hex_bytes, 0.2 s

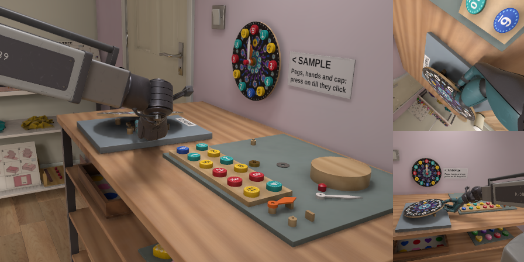R -119 267 1081, -33 -9 94, 13 98 14, 0, tips 16 40 122, 20 56 121, 4 54 123, -11 50 117, -28 53 106. Base. Camera 350, 1 27 96, 100 -2 0

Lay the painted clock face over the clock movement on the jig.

7F28757FC7747EE856FFF8008008008047D87F5800800800800800800800800800800800800
